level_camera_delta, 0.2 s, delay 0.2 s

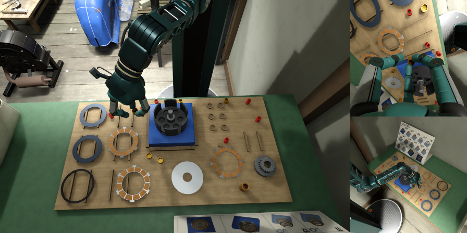R -136 504 285, -7 100 -5, 79 9 60, 21, tips 0 -21 152, 15 9 153, -15 9 153. Base. Camera 1450, -1 89 46, 100 1 0

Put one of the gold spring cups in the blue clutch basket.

R557477478500467499485t500500500i496498498m503498499 B500500500
